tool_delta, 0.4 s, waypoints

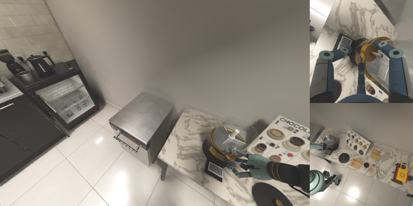R 384 555 186, -29 81 51, 56 -29 78, 58, tips 0 -34 146, 41 15 148, -30 17 147. Base. Camera 744, 0 68 74, 100 0 0

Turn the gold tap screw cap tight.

R481496487500500500487t500499500i490503499m500500500 B500500500
